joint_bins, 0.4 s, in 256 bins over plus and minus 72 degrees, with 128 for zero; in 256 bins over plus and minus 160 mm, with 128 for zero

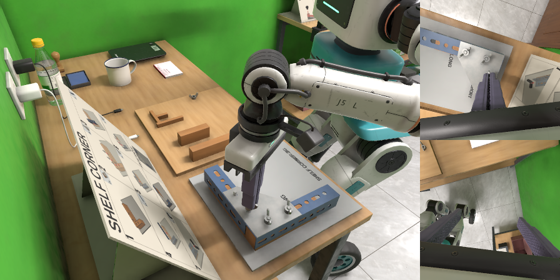R joints 147 71 -114 106 -64 114 -143, 350 -380 296, 0 0 -100, 0 -100 0, 128. L joints 78 72 -71 90 86 -98 156, 453 462 96, 0 0 -100, 66 75 0, 3. Torso joints 285. Base. Camera 570 831 548, -8 -77 -63, -99 11 0

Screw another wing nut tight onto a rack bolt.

128 128 128 128 128 128 128 255 127 128 129 128 128 128 148 0 128 128 128 128
